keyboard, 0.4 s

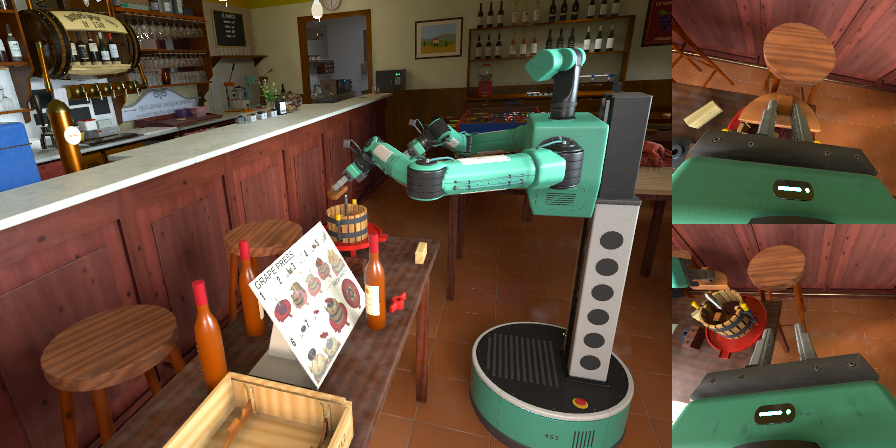R 224 381 1708, -81 58 8, 10 0 100, 33. L -19 417 1533, -70 66 27, 35 0 93, 21. Base. Camera 665, -2 35 94, 100 6 0

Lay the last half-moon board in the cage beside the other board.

L> a1 f26 x21
